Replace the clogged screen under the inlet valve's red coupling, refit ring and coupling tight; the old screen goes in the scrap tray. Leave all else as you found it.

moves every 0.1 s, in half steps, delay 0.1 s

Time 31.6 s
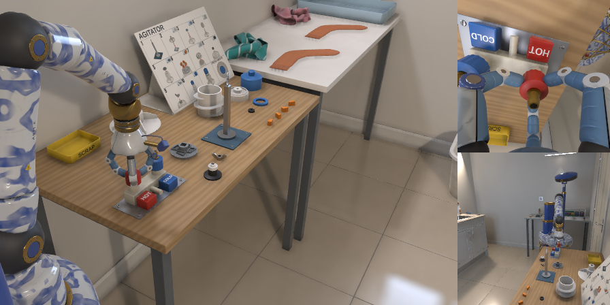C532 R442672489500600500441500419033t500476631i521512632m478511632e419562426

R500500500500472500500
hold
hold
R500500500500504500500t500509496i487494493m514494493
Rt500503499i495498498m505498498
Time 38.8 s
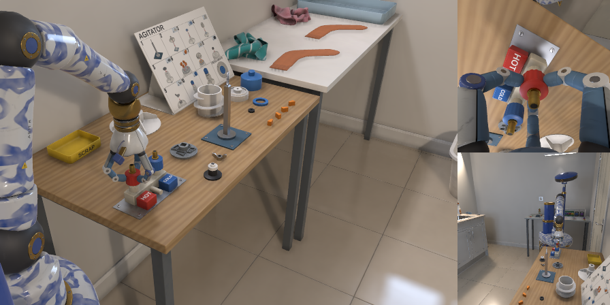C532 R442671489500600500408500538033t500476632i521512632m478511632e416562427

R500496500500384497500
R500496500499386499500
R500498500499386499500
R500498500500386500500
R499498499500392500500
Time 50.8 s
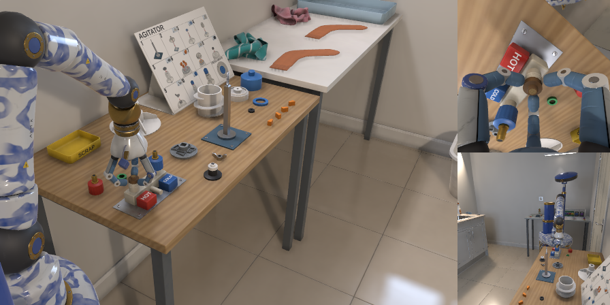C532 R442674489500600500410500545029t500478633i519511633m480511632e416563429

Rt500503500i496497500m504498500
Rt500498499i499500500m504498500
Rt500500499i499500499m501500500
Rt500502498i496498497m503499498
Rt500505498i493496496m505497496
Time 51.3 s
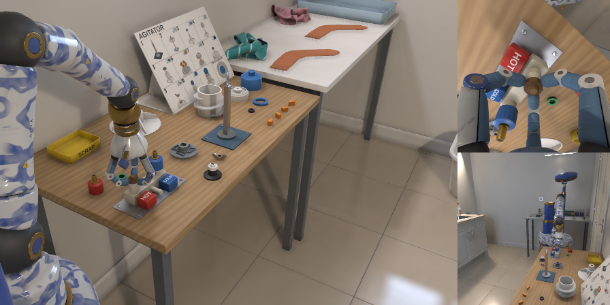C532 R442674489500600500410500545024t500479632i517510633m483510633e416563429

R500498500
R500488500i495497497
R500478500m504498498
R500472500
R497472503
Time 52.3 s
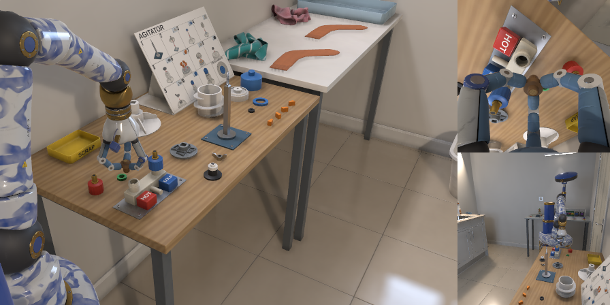C532 R433667499500600500412500547022t500480632i516509632m484509632e413564432

R419504583500504500500t500504498i494497497m505498498
R419506583t500505497
R421510585501504501500i493496496m506497497
R421510585501504501500
R419510583501504501500
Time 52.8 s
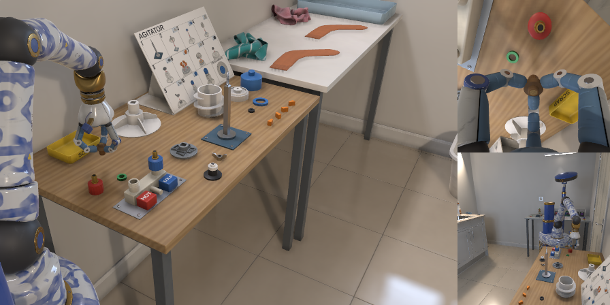C532 R410669523501600499413501550022t500480632i516510632m484509632e405573449

R421512582503504500500
R422514583
R422514583503504500500
R424516579
R437516565501502501500
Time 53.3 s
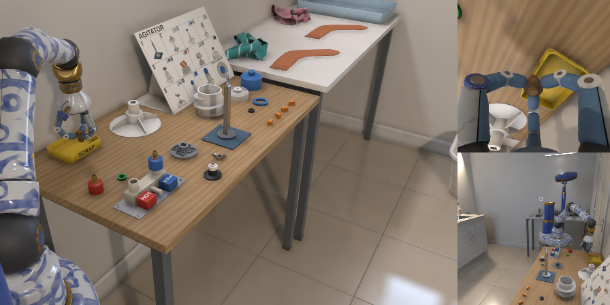C532 R392672542501600499415501553022t500480632i516510632m484509632e397589466

R457512547501502501500
R478506526
Rt500503498i495497497m504498498
hold
R501498501501500501500
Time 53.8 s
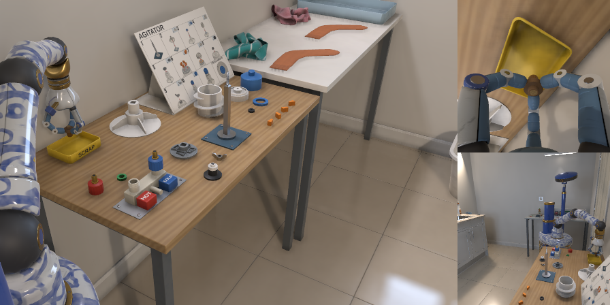C532 R384674550501600499416501554022t500480632i516510632m484509632e394597471

Rm504499498
R500502500
R501518499500498500500
R501532499500494500500
R503542500500492500500
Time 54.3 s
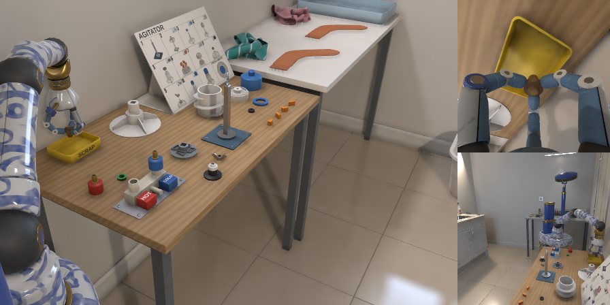C532 R384677550500600500415500552022t500480632i516510632m484510632e394598471

R503544500
R503534500500496500500
R501520499
hold
hold
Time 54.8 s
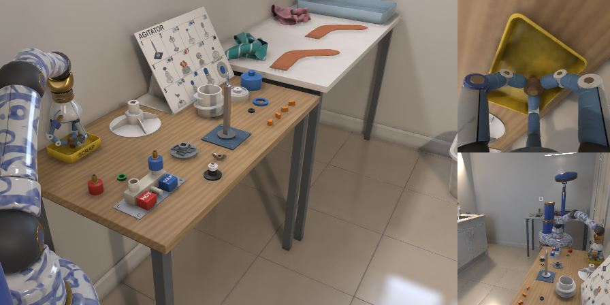C532 R384685550500600500413500549022t500480632i516510632m484510632e394600473

hold
hold
Rt500502499i496498498
R500498500t500501500i499499500m501500500
R500496500t500499500i501500500m499500500
R500492500t500499500i501501500m499501500
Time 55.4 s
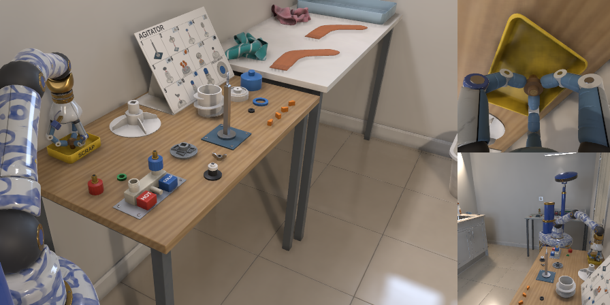C532 R384684550500600500413500549024t500480632i517510633m483510633e394600472

R500484500t500498500i501501500m498501500
R501476499t500497500i502501500m498501500
R508470497t500494500i505503500m495503500
R520466494500498500500t500496500
R549464486500494500500t500497500
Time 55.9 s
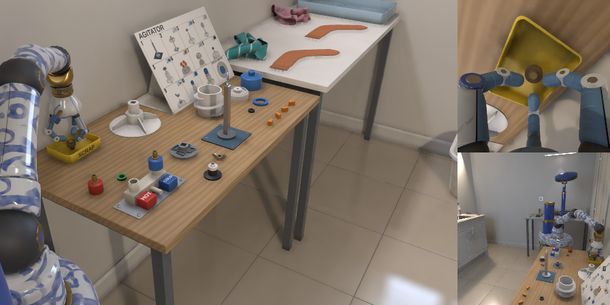C532 R386678550500600500413500549034t500474632i521513633m479512632e396597471

R579464476500490500500m498501500
R598468470500488500500i501500500
R606474468500486500500
R608480468499486499500e542468474
R610482467499486499500
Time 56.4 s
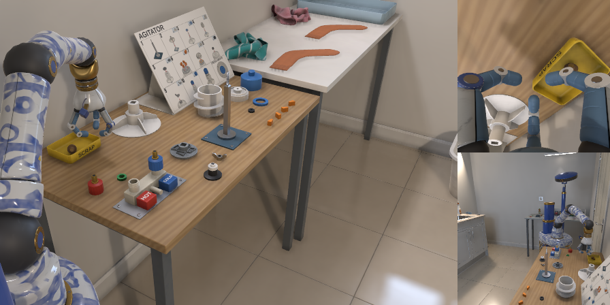C532 R410671543500600501408499539037t500473632i523513633m477513633e407586464

R607486467499484499500
R610488467499484499500
R608490468499484499500
R608492468499484499500
R610496467499484499500
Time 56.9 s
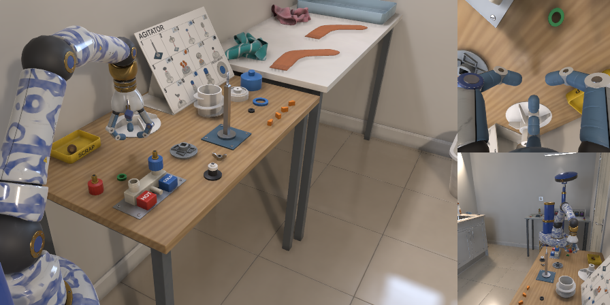C532 R439668534500600500403500525037t500473632i523513633m477513633e419582459

R610498467500484500500
R610500467500484500500
R608502468500484497500
R608506468500484497500
R608508468499484499500
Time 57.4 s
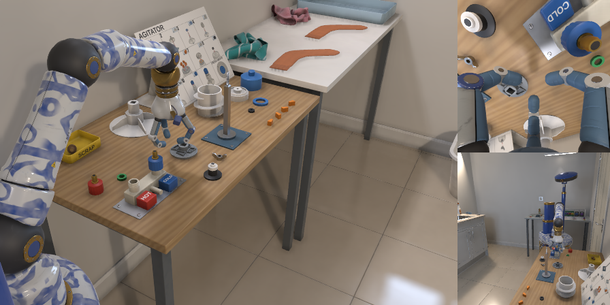C532 R467668526500600500401500510037t500473632i523513633m477513633e433583456

R608514468499486499500
R601520470500486500500
R582522476501486499500
R559520482501488499500
R531512491
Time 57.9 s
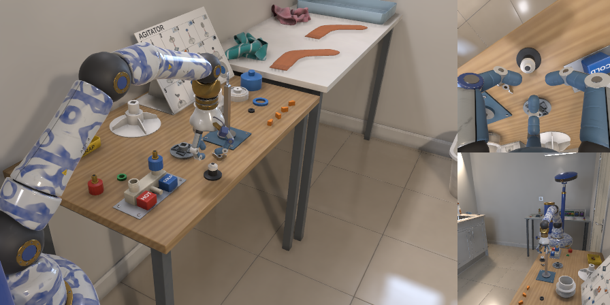C532 R490673520500600501400500497037t500473632i523513633m477513633e445589455

R511504497
hold
hold
R499516501
R497532503
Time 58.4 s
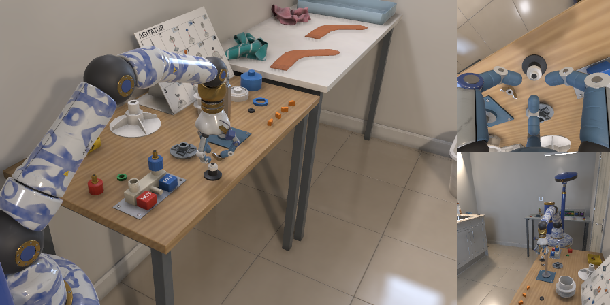C532 R492675519500600501400500497037t500473632i523513633m477513633e446590455

R497542503
R497540500499500499500
R499530501
R500518500
hold
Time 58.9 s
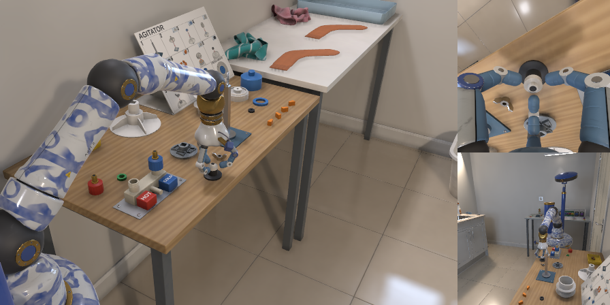C532 R491683520500600500400500497037t500473632i523513633m477513633e447592457

hold
hold
Rt500505500i495497500m504497500
hold
Rt500505500m504497500
Rt500503500i495497499m504498500
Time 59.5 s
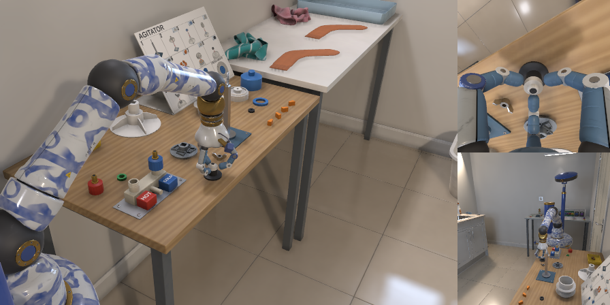C532 R491684519500600500400500497029t500477632i519511633m480511633e447592457

Rt500503501i495497500m504498500
Rt500503500m504498500
Rt500499499i499499499m501500499
Rt500501498i496498497m504498497
Rt500503497i494496495m507497495
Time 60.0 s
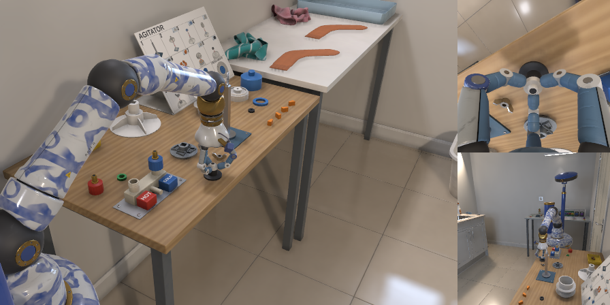C532 R491683519500600500400500497024t500479633i516509633m482510633e447592457

Rt500505498i493496495m507496496
R500494500t500504498
R500484500
R500476500
R500472500500504500500
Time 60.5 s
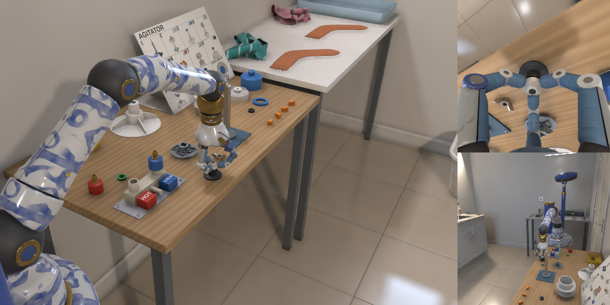C532 R491681520501600500400501497022t500479632i516508632m483509632e446591456

R494470497500510500500
R484466490501514501500
R467458479501516501500e467460482
R446450467499518501500
R429446459499520501500
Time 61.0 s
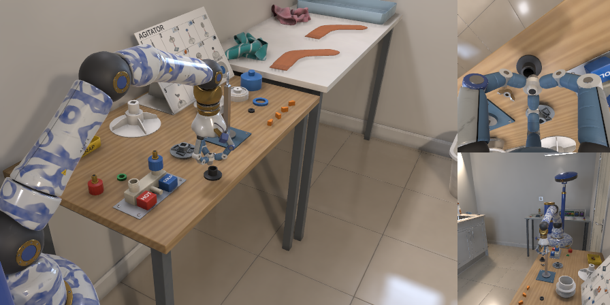C532 R487672517500600501400500508022t500479632i516508632m483509632e440583452

R421450452500520500500
R418456449500520500500
R414460448499520501500
R413468446497520503500
R410478446499518501500
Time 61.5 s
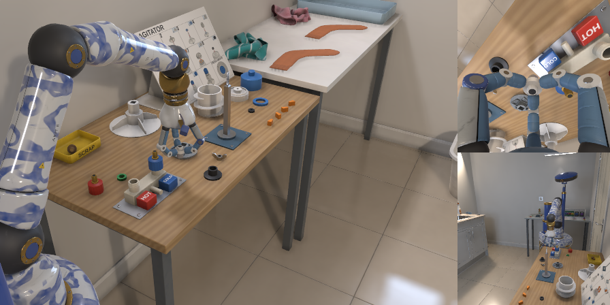C532 R463660502501600501404501527022t500479632i516508632m483509632e425567436

R410494446499518501500
R413510446500518503500
R426524456500518503500
R449532470499516501500
R471528484499512501500
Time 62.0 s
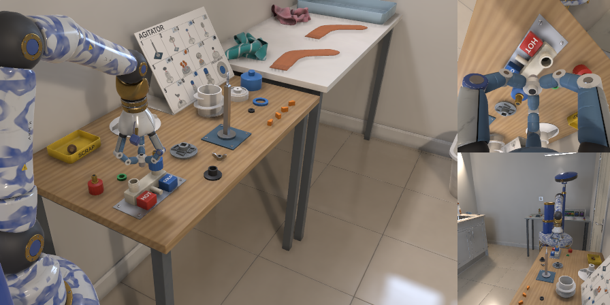C532 R445662491501600501409500541022t500479632i516508632m483509632e416561424

R489514495
hold
R500500500
hold
R500502500
R500506500499500501500
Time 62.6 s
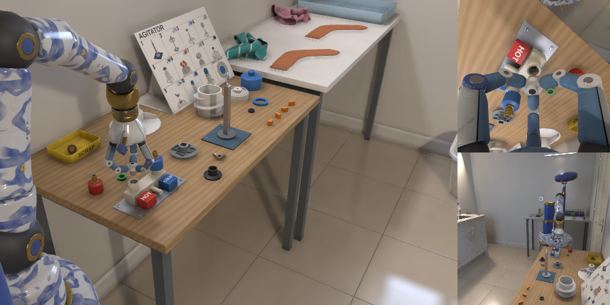C532 R442665489500600501410500545022t500479632i516508632m483509632e416561424

R499510499
R499512499
R499512499i494497497m505496497
R500512500
R501510499
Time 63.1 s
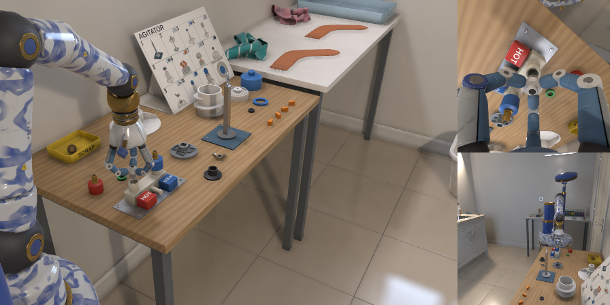C532 R442668489500600500410500545022t500479632i515509632m483509632e416561425

R500510500
R500510500t500502499i497498498m503498498
R500512500
R500512500
R500510500
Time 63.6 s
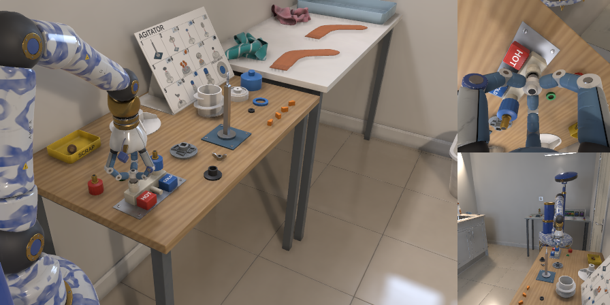C532 R442671489500600500410500545022t500479632i515509632m483509632e417562427

R500510500
R500512500
R500512500
R500510500
R500508500
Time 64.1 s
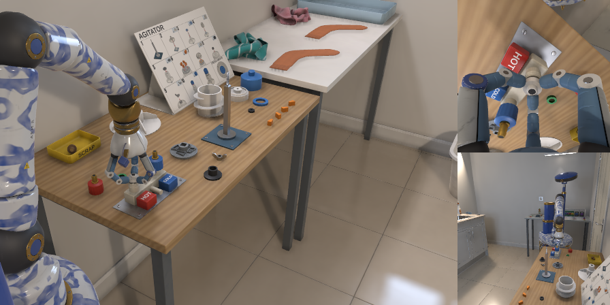C532 R442674489499600500410500545023t500479632i515509632m483509632e417563428

hold
hold
Ri498498499m503498499
R500498500t500501500i499499500m501499500
R500496500t500499500i501500500m499500500
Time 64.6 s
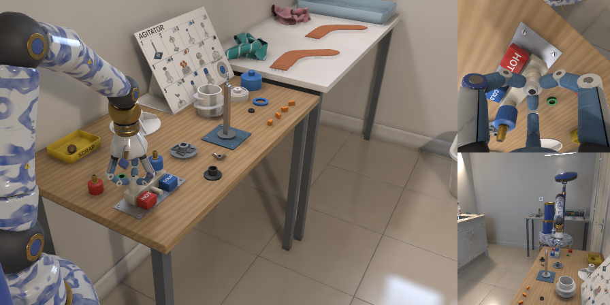C532 R442674489500600500410500545023t500479632i516509632m483509632e417563428

R500494500t500498500i501501500m499501500
R500488500i502501499m498501499
R500482500500502500500t500498500i502501500m498501500
R500478500500512500500t500495500i505503500m496503500
R497474503500522500500t500496500i505503500
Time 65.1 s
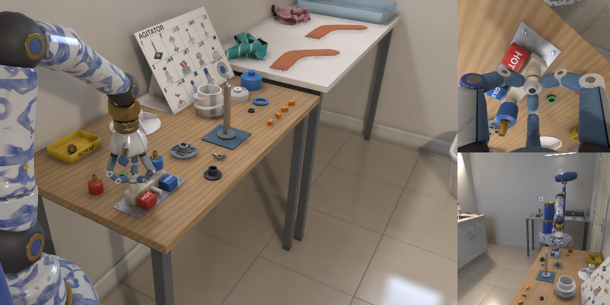C532 R442671489500600500411500546028t500476632i518510632m480510632e416562427

R490470516500532500500i504503500m497503500
R482468533500536500500t500500501i503502501
R471484553500538500500
R463502567500538500500
R462524571499540501500
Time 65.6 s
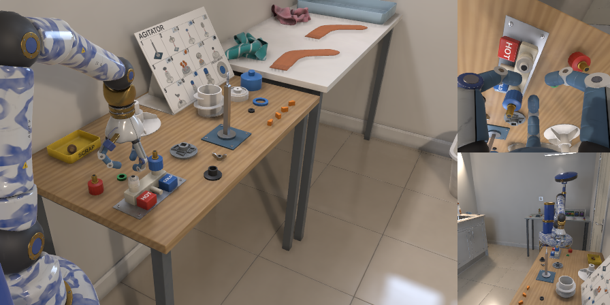C532 R437666497500600500429500570037t500473633i523513633m477513632e415563431

R464538566501540501500
R470550557503538500500
R475554546503536500500
R482548533501534501500
R490536519501530501500
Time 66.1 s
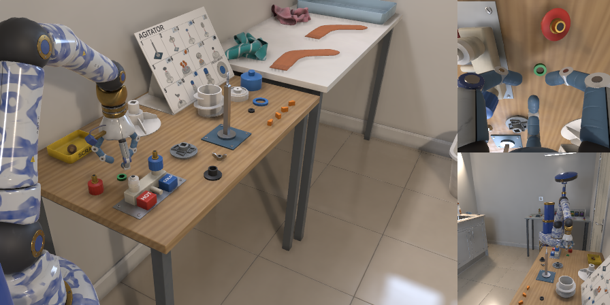C532 R429677512500600499457501590037t500473633i523513633m477513632e413571446

R496518507501520501500
R499506501
hold
hold
R501514499
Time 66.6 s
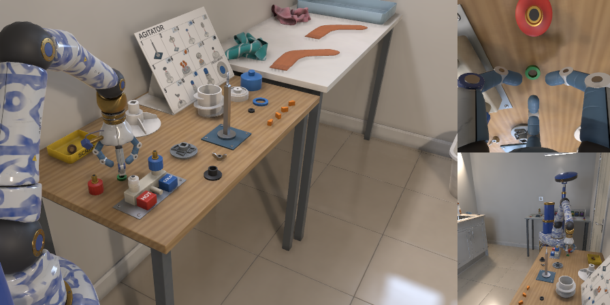C532 R428680514499600500468500595037t500473633i523513633m477513632e412572448

R501528499
R500534500501498499500
R500530500
R500522500
R501514499
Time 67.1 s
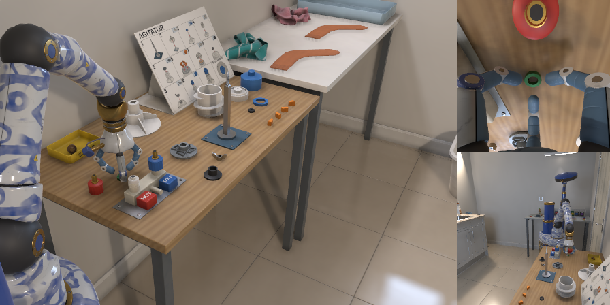C532 R428687513500600500467500595037t500473633i523513633m477513632e413574451

hold
R500502500
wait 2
Rt500504500i497499500m502499501
Rt500506500i495498500m504498501
hold
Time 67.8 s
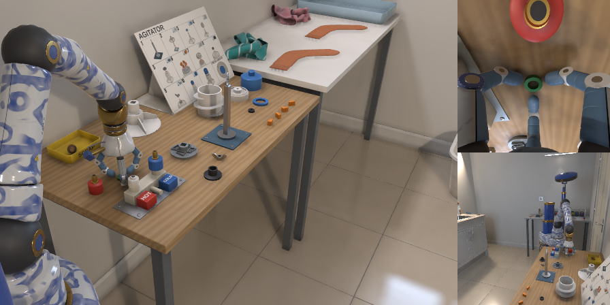C532 R428688513500600500467500595035t500475633i522513633m477513633e413575451

Rt500504500i495497500m505498500
Rt500503500i496497500m505497500
Rt500503500i496497500m505497500
Rt500503500i495497500m505497500
Rt500499499i499499499m501499499
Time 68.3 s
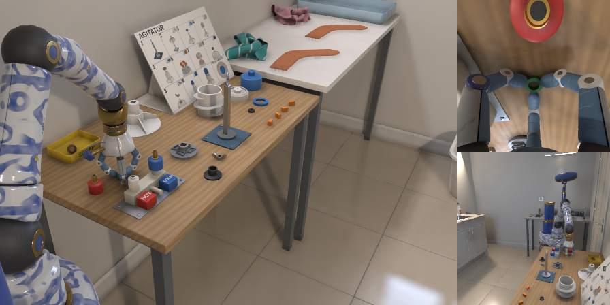C532 R428688513500600500467500595021t500481633i516509633m484509634e413575451

Rt500501498i496498497m504498497
Rt500502497i495497496m505497496
R500500500
R500492500t500504498i495497497m505497497
R500484500t500505498m506497497
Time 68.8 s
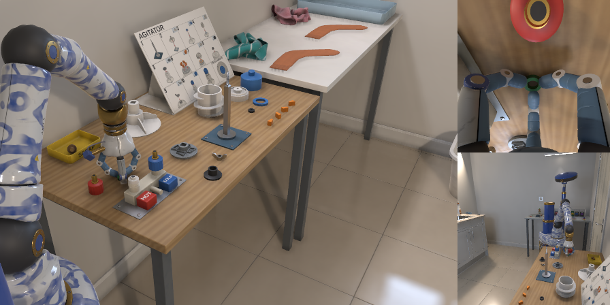C532 R428687513500600500467500595020t500480632i515509632m485509632e413574451

R503472497500488500500i494496496m507496496
R504460493499476499500t500506497i493496496
R508448483499468499500
R514438474500466500500
R522436463500462500500
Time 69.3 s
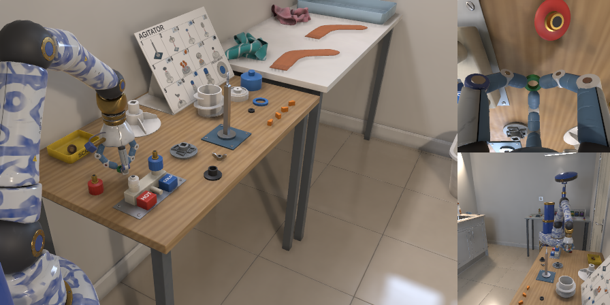C532 R431675509500600501446500584020t500481632i515509632m485509633e414569443

R525438454499460501500
R529446447497460500500
R533454443499460499500
R533464440499462499500
R533472443497464500500
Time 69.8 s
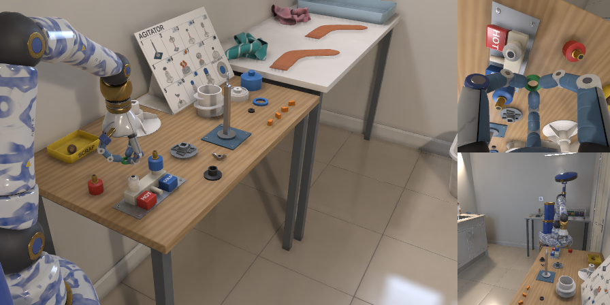C532 R438663497500600501422500562020t500481632i515509632m485509633e415562428

R527486454497466500500
R519496469499470499500i494495495m507495495
R508500483499482499500
R503500494
hold
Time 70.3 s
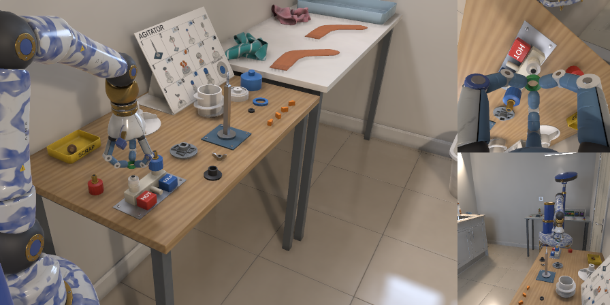C532 R442661489500600500410500544020t500481632i515509632m485509633e416561422

R500500500500500500500
hold
hold
R500502500
R500504500i494494496m506494495
R500508500
